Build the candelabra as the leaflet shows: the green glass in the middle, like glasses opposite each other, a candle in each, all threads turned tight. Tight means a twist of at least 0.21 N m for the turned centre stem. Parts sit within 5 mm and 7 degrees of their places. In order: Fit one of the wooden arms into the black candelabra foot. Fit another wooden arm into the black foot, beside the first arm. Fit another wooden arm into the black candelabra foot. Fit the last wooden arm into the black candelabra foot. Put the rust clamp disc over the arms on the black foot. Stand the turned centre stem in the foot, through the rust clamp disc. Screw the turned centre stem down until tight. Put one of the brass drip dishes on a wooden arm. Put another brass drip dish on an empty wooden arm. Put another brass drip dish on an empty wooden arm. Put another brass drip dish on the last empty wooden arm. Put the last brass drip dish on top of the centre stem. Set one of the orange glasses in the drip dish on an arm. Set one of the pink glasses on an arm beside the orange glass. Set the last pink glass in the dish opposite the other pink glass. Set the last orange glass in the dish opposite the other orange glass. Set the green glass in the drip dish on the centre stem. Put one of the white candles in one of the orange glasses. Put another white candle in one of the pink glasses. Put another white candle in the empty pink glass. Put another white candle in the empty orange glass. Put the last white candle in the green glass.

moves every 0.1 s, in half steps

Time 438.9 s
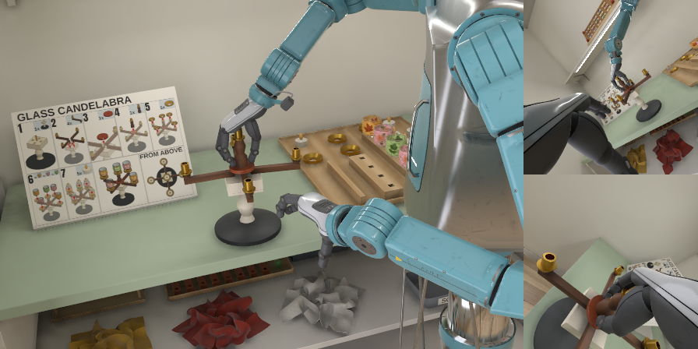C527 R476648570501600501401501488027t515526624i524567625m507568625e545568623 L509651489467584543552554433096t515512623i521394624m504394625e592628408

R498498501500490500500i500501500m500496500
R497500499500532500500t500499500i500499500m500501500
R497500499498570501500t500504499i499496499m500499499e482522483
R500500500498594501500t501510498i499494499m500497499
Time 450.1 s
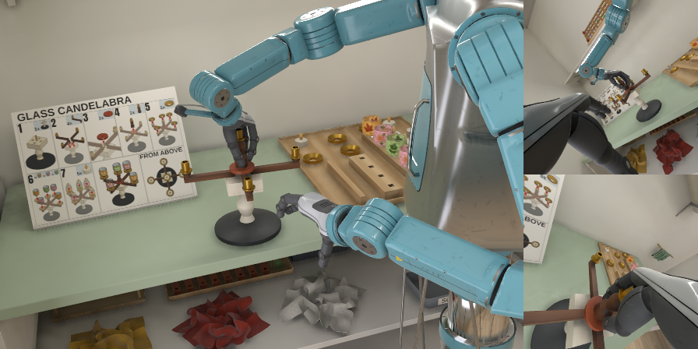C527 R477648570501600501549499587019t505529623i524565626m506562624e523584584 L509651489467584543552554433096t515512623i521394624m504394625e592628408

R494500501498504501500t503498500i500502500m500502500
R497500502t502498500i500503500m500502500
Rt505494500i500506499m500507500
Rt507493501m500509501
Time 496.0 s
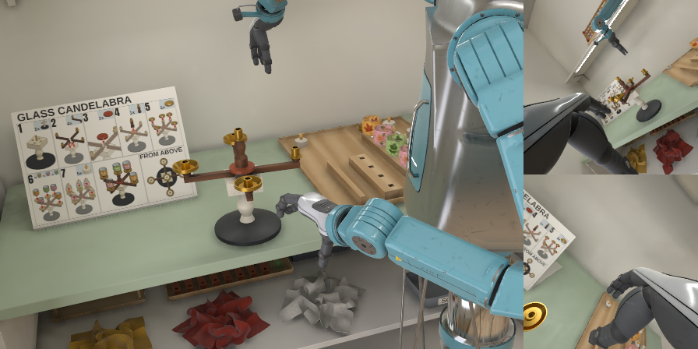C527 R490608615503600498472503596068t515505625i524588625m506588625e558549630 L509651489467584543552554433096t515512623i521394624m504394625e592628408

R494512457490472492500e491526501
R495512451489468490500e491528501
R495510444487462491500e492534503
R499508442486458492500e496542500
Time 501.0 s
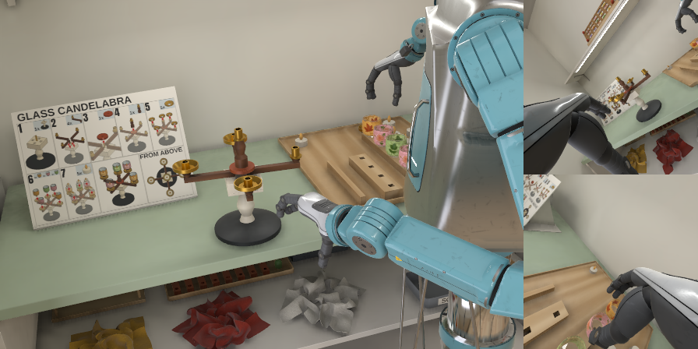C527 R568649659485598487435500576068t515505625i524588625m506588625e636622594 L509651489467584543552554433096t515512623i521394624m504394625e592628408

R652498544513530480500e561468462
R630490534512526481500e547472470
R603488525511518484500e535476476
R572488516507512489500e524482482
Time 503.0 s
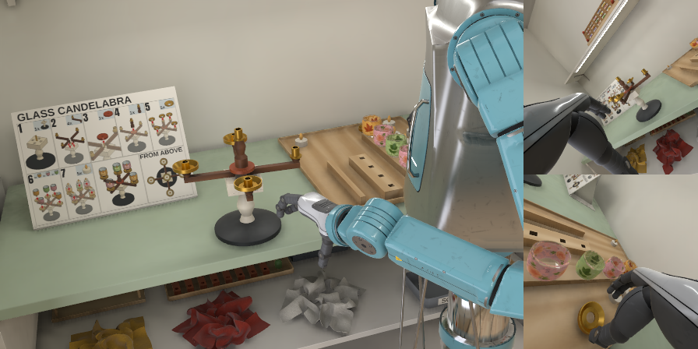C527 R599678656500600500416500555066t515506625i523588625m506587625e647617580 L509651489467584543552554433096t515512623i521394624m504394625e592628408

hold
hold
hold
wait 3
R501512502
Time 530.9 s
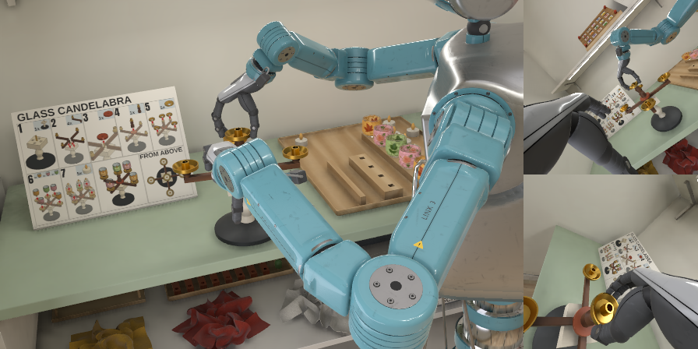C527 R476632570500600497408501538058t515510624i524583626m507583625e544613611 L476626489481588544535548419096t515512623i521394624m504394625e533617393

hold
Rt500497500m500503500
hold
R500496500
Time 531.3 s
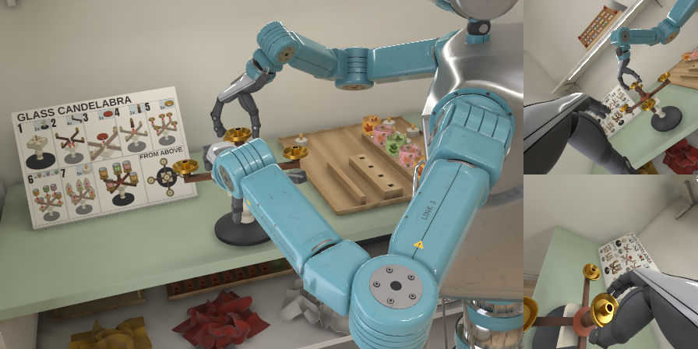C527 R476632570500600497408501538067t515505625i524588626m507588625e544613611 L476626489481588544535548419096t515512623i521394624m504394625e533617393

R500482500
R502466499
R502454499
R500450500e492458503
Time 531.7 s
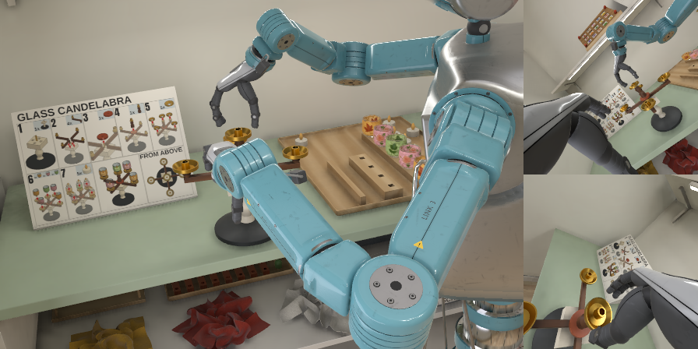C527 R476624569500600497408501538068t515505625i524588626m507588625e543610610 L476626489481588544535548419096t515512623i521394624m504394625e533617393

R498456501e495452508
R501470502e499468506
R500486500
R500496500
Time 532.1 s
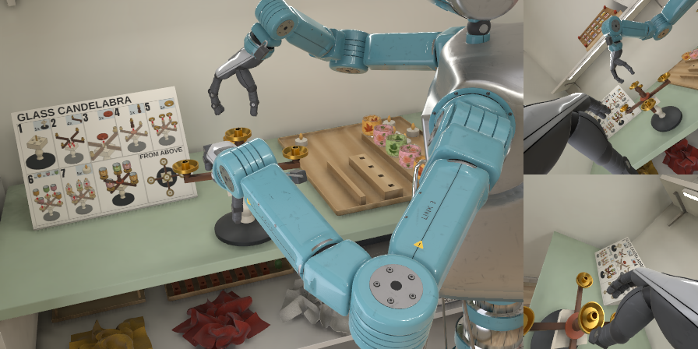C527 R476619570500600497408501538068t515505625i524588626m507588625e542603611 L476626489481588544535548419096t515512623i521394624m504394625e533616393

hold
hold
B501501503
B505503514
B512507531
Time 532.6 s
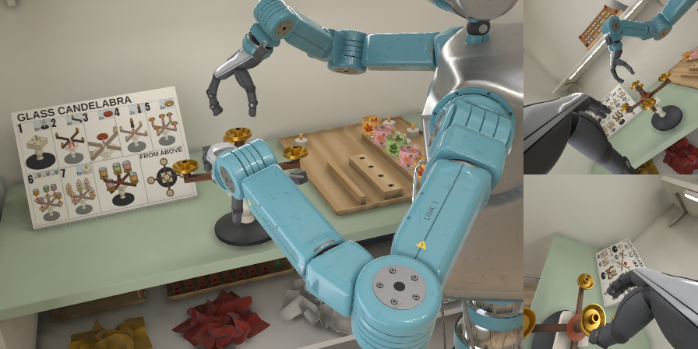C527 R475619569500600497407501537068t515505625i524588626m507588625e539603610 L476626488481588544536548420096t515512623i521394624m504394625e534617391

B517510545
B518511550
B515509543
B510505527
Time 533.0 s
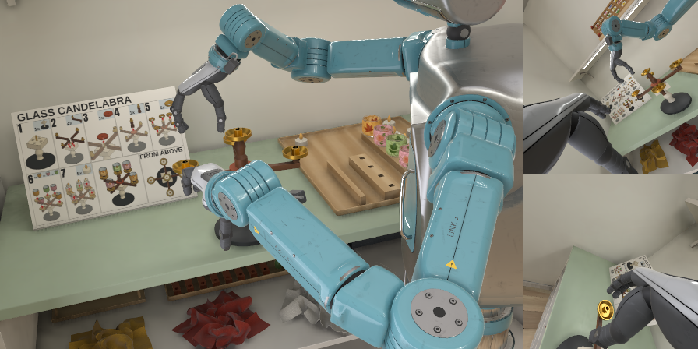C527 R458619546501600498403501523068t515505625i524588626m507588625e517603597 L471626466475588541547548426096t515512623i521394624m504394625e542617381

hold
hold
hold
hold
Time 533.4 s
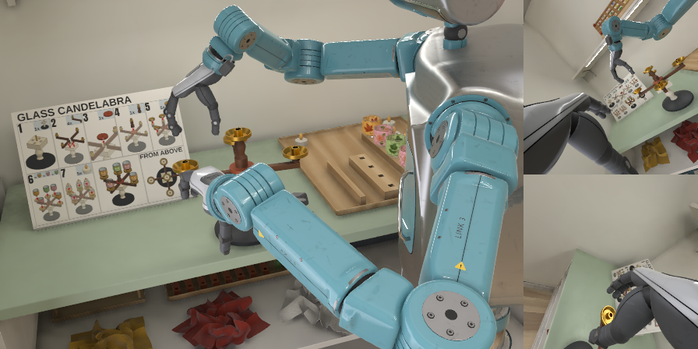C527 R457619544501600497402501522068t515505625i524588626m507588625e515603596 L472626465474588540548548427096t515512623i521394624m504394625e543617380

hold
hold
hold
R500496500 L500498500
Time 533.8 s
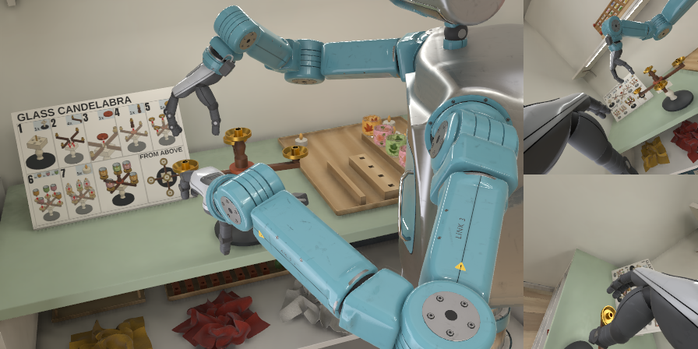C527 R457619544501600497402501522068t515505625i524588626m507588625e515603596 L471626465474588540548548427096t515512623i521394624m504394625e543617380

R500486500e502500492 L500488500e501494502
R502472499e505494485 L502472499e502484503
R503458498e507482481 L502458499e501474506
R502450499e507472481 L503448501e500468507
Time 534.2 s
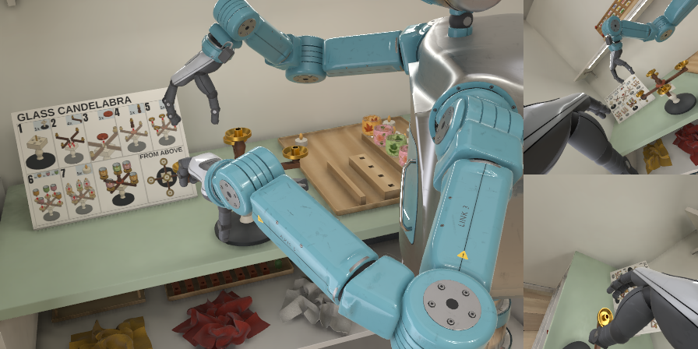C527 R458611544501600497402501522068t515505625i524588626m507588625e516601593 L472618465474588540548548427096t515512623i521394624m504394625e543613381

R500448500501500502500e508466483 L500448500e500466507
R500452500e508466486 L500452500e500464507
R500454500e508466486 L500456500e500464504
R500460500e507468489 L500460500e500466504
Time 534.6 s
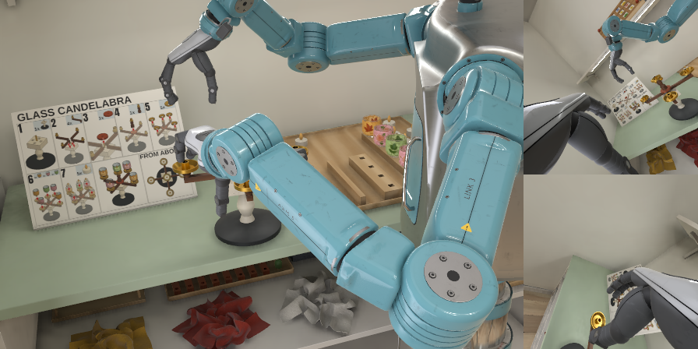C527 R457602544500600498402501522068t515505625i524588626m507588625e517593590 L472609465474588540548548427096t515512623i521394624m504394625e543605382

R500464500e507470489 L498462501e501470506
R498464501e507468489 L498462501e501468506
R498462501e507468489 L500462500e503466505
R500462500e507470484 L500462500e503466505
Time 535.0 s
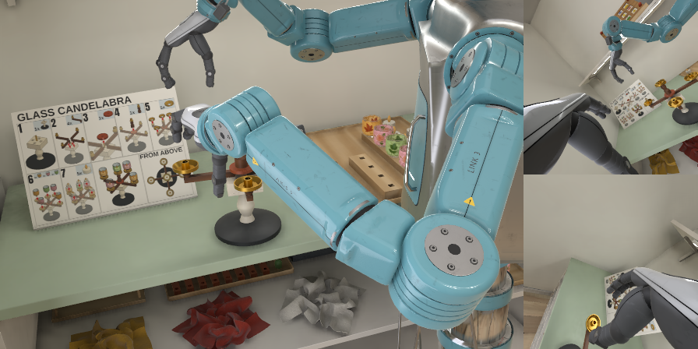C527 R457592544500600498402501522068t515505625i524588626m507588625e519586587 L472599465474588540548548427096t515512623i521394624m504394625e543598383

R500470500499500498500e508476483 L498468501e503466505
R497482499e508486486 L497482499e505476504
Re503500489 Le502494503
hold
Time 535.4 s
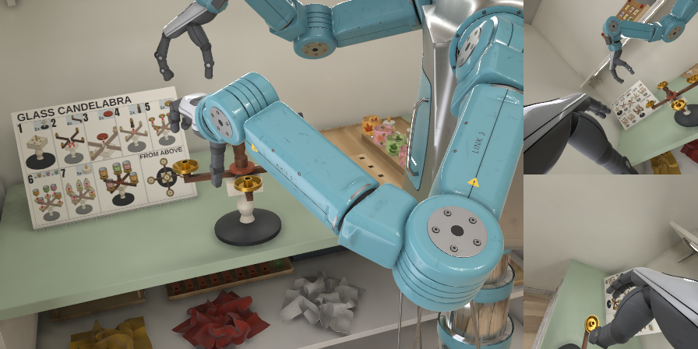C527 R457589544501600497402502522068t515505625i524588626m507588625e520583584 L471597465474588540548548427096t515512623i521394624m504394625e544593384

hold
hold
hold
R501480502500492500500t500499500i500502500m500501500e498482508 L509510511
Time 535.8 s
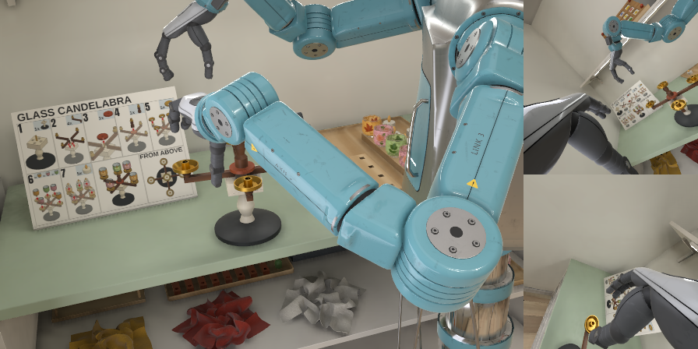C527 R457589544501600497402502521068t515505625i524588626m507588625e520583584 L472596465474588540548548427096t515512623i521394624m504394625e544594384

R503460505501484502500e498462523 L518526522501500502500
R512440516501476502500e502442544 L528544534504500502500
R523428526500468500500e512430564 L538558545505498504500
R539438544500464500500e526446578 L542566552505498504500
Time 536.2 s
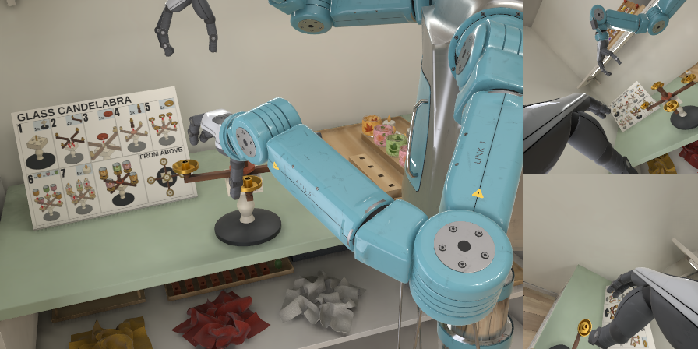C527 R461575548500600498400500501070t515504625i524589626m507589625e521572593 L478607473472586542548551428096t515512623i521394624m504394625e548598384

R552458557498462501500e540468590 L543568553504500502500
R563486562498462501500e551492593 L544568555504500502500
R568506564500462500500e555512584 L543568553505498504500
R569520561500462500500 L544566551505498504500
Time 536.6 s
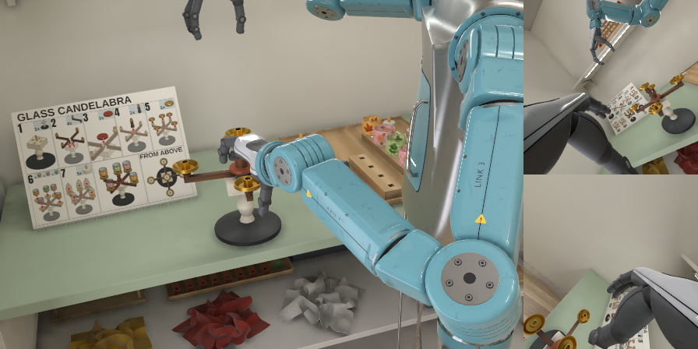C527 R472573560500600498403499476070t515504625i524589626m507589625e531569612 L486620483470584544547554430096t515512623i521394624m504394625e554610390

R569530558499462498500 L539562547504500502500
R568538556499462498500 L530546536504500502500
R569542554500462500500 L519532523
R569544549500462500500 L509516511
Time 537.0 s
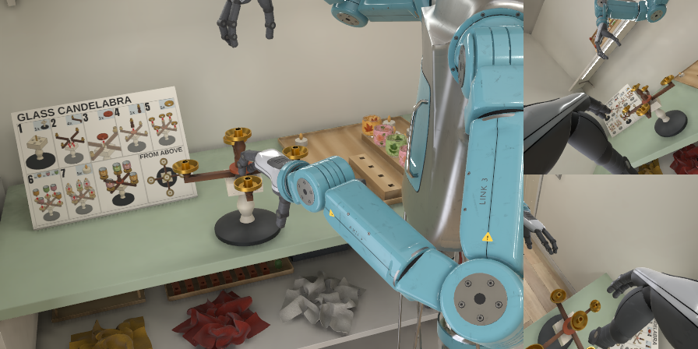C527 R489581573499600498415498447070t515504625i524589626m507589625e547577626 L493631492468582547547557432096t515512623i521394624m504394625e561619396

R567546547502462499500
R566550546502464499500
R567550543500464500500
R570552541499462498500
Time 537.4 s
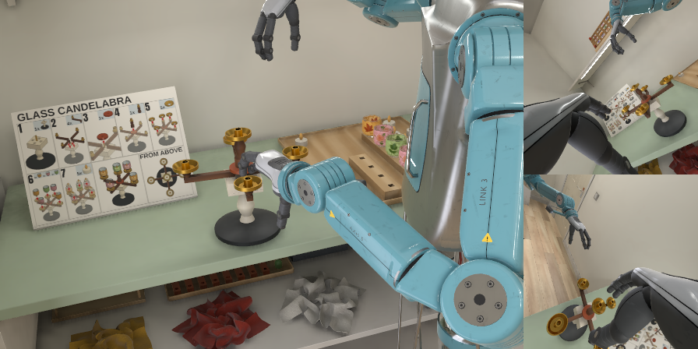C527 R504592583499600498433498425070t515504625i524589626m507589625e566582636 L493631492468583547547556432096t515512623i521394624m504394625e561620396

R569552539501462497500
R568554537502462499500
R567554536500462500500 L500500500
R569554535500462500500
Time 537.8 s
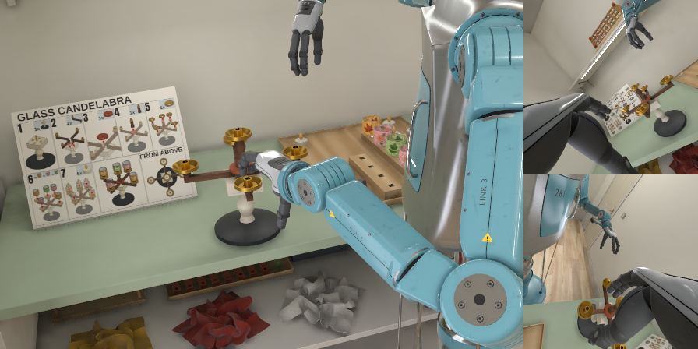C527 R519604591500600498457498410070t515504625i524589626m507589625e588575641 L493631492468583547547556432096t515512623i521394624m504394625e561620396

R570556532500462500500e574366501
R570556529500462500500e553378490
R569556530500462500500
R569556530501462502500
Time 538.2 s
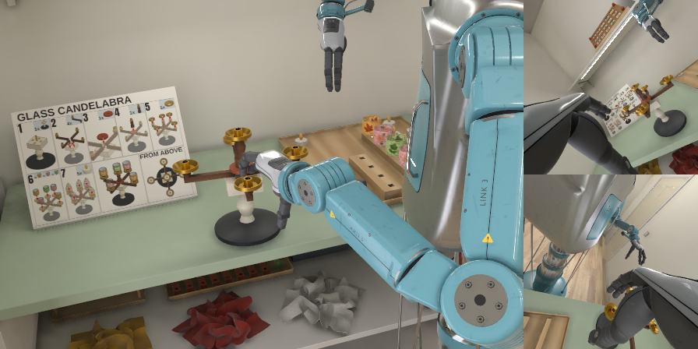C527 R534616597500600498484498401070t515504625i524589626m507589625e600552640 L493631492468583547547556432096t515512623i521394624m504394625e561620396

R570558529501462502500
R573558525502462499500
R571558524502462499500
R570560522500460500500
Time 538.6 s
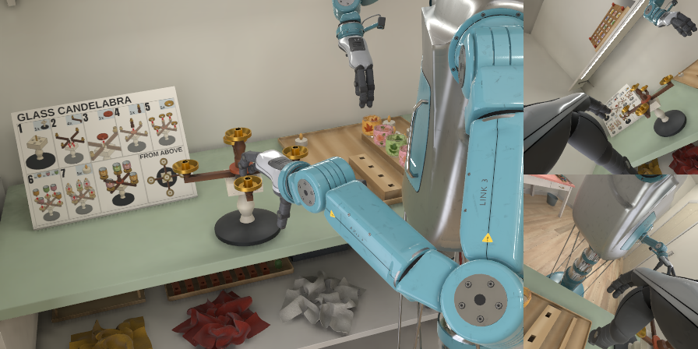C527 R550629603500600499512499401070t515504625i524589626m507589625e603547639 L493631492468583547547556432096t515512623i521394624m504394625e561620396

R569560520500460500500
R570560518502462499500
R570560518502462499500
R571560515500462500500
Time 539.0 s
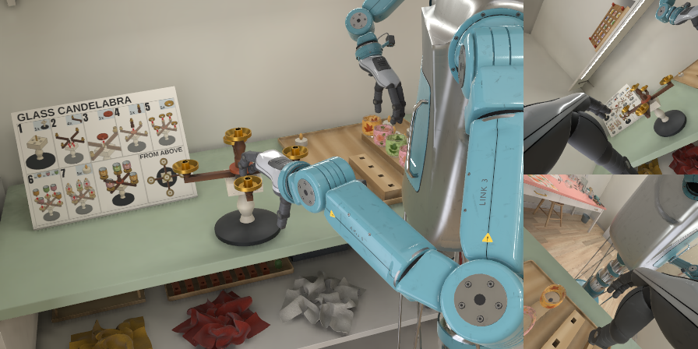C527 R565642607500600499540499408070t515504625i524589626m507589625e603548639 L493631492468583547547556432096t515512623i521394624m504394625e561620396

R570560513500462500500e486502504
R570560513503462501500
R568562511503464501500
R564560507502466499500
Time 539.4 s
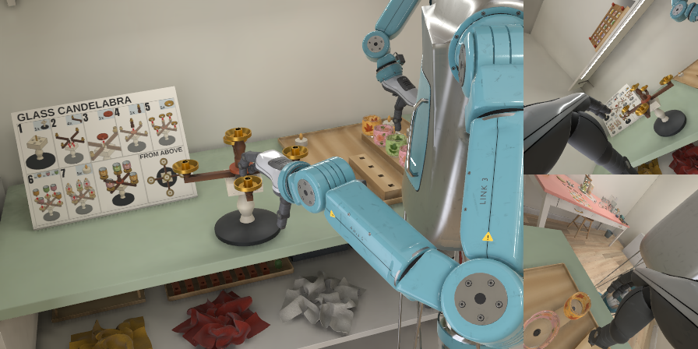C527 R580656609500600499564500423070t515504625i524589626m507589625e601550640 L493631492468583547547556432096t515512623i521394624m504394625e561620396

R555556505502468499500
R540548503500478500500
R524536501500490500500
R512520500
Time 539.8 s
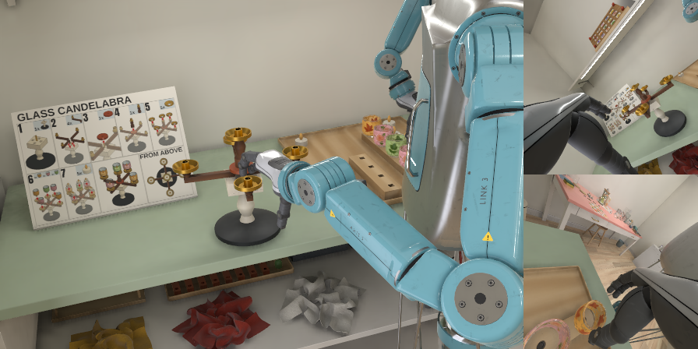C527 R588665610500600499574500432070t515504625i524589626m507589625e600557641 L493631492468583547547556432096t515512623i521394624m504394625e561620396

R504506500
hold
hold
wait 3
R498482501
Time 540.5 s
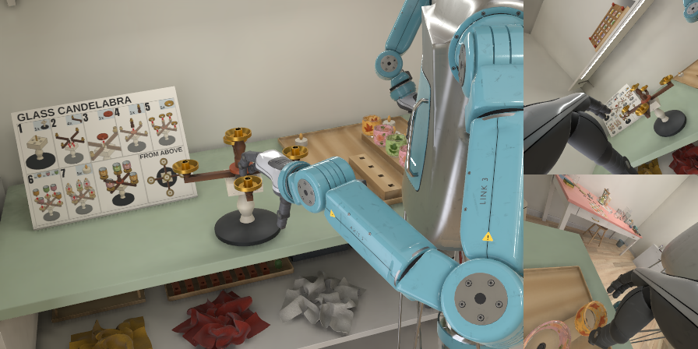C527 R588665610500600500574500432070t515504625i524589626m507589625e600557641 L493631492468583547547556432096t515512623i521394624m504394625e561620396

R497466507
R489458528
R478458552
R467470572
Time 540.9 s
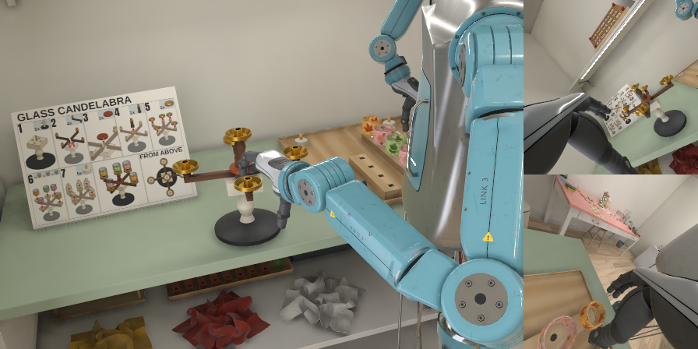C527 R585656617500600500574500432070t515504625i524589626m507589625e601549640 L493631492468583547547556432096t515512623i521394624m504394625e561620396

R464486582
R463496587
R463496587
R463496584
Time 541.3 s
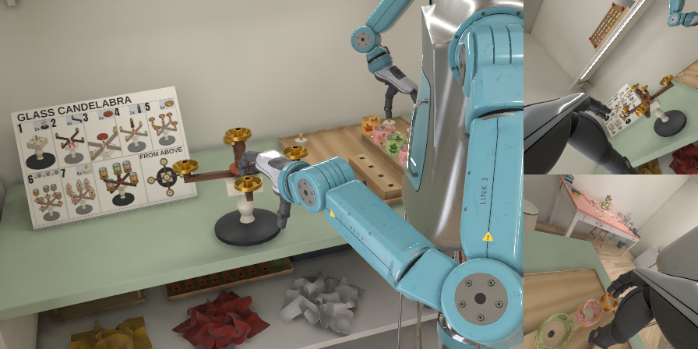C527 R578655634500600499574499432070t515504625i524589626m507589625e600553640 L493631492468583547547556432096t515512623i521394624m504394625e561620396

R465496576
R475498558
R484498538503500501500
R493500519
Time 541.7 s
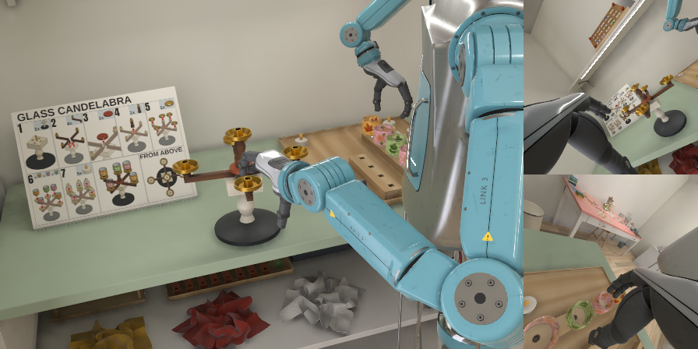C527 R572654647500600500573500432070t515504625i524589626m507589625e599559641 L493631492468583547547556432096t515512623i521394624m504394625e561620396

hold
R500500500
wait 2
R498500497
R491502494
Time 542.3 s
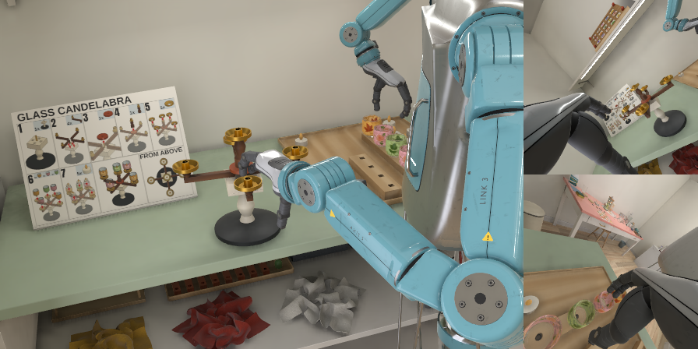C527 R572654648500600500573500432070t515504625i524589626m507589625e599560641 L493631492468583547547556432096t515512623i521394624m504394625e561620396

R485504491498500501500
R476506484
R467508478498502504500
R462508474496504505500
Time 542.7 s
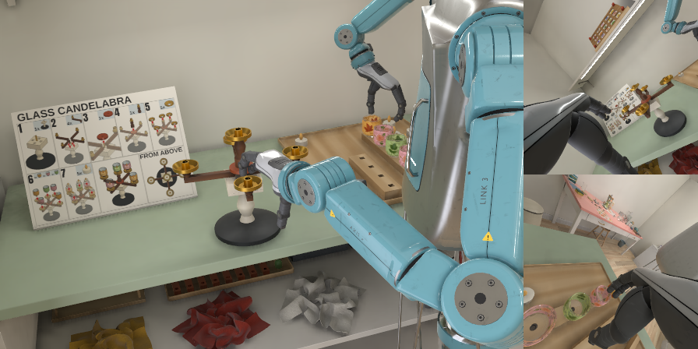C527 R567655645499600499573500432070t515504625i524589626m507589625e598563642 L493631492468583547547556432096t515512623i521394624m504394625e561620396

R459510469496504505500
R453510463496506505500
R450508458494508506500
R449506456495512508500e494538499 Le498500501
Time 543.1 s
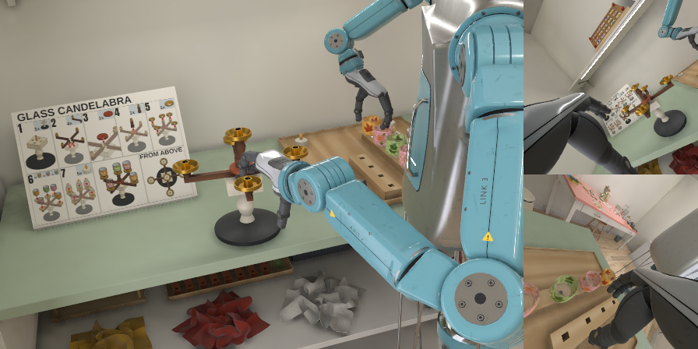C527 R556657636495600496570501429070t515504625i524589626m507589625e595570642 L493631492468583547547556432096t515512623i521394624m504394625e561620396

R449504456494514509500e500544496
R452502454491518508500e503552493
R453496459491520508500e508552490
R459494464493524507500e511552488
